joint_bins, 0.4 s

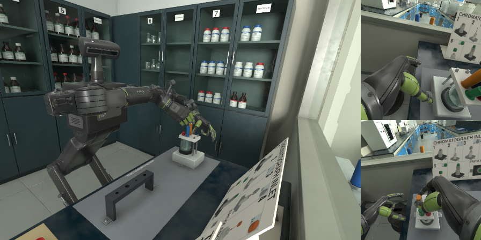R joints 102 16 -92 103 48 -70 135, 535 101 1063, 27 65 -71, 93 -38 0, 5, tips 16 32 125, 16 61 126, 7 44 67, -10 41 59, -22 41 53. L joints 80 64 -86 103 70 -31 77, 572 204 955, 16 -70 -70, -97 -23 0, 96, tips 15 12 123, 24 -106 124, 6 -106 125, -10 -40 66, -21 -39 60. Torso joints 372. Base. Camera 833 -660 1310, -40 87 -29, 90 44 7

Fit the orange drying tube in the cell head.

128 128 128 128 128 128 128 41 127 120 127 127 136 127 128 127 131 128 128 130 128 128 130 128 128 128 128 128 128 128 255 128 128 128 128 128 128 128 128 128 128 128 128 128 128 128 128 128 128 128
